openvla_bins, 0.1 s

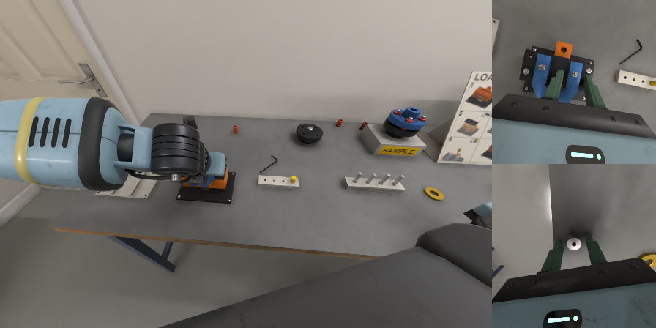R 538 201 402, 0 67 74, -22 -72 66, 41. L -97 17 460, 5 17 98, 100 6 -6, 38. Base. Head -14 47. Camera 445, 0 -68 -73

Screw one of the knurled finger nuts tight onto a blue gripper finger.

128 128 128 128 127 127 3 128 128 128 128 128 128 88 128 128 128 128 128
